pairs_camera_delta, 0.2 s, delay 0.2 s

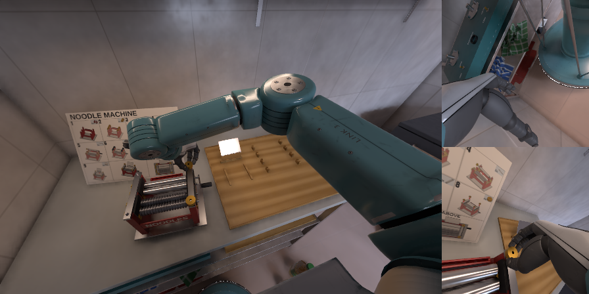R -112 59 502, 0 73 68, 47 -60 64, 19, tips 12 31 124, 24 65 125, 6 65 125. L -307 700 352, -14 95 29, 6 30 -95, 96, tips 15 12 123, 21 -106 124, 4 -106 125. Base. Head -17 43. Camera 1359, 0 -73 -69

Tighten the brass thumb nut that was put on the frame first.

R: position x=+0 y=+0 z=+0 rotation rx=-0.1 ry=+1.5 rz=+1.4 grip=+1 thumb thumb_x=+0 thumb_y=-1 thumb_z=+0 index index_x=+0 index_y=+1 index_z=+0 middle middle_x=+0 middle_y=+0 middle_z=+0 | L: position x=+0 y=+0 z=+0 thumb thumb_x=+0 thumb_y=+0 thumb_z=+0 | base forward=+0 left=+0 turn_left=+0.0
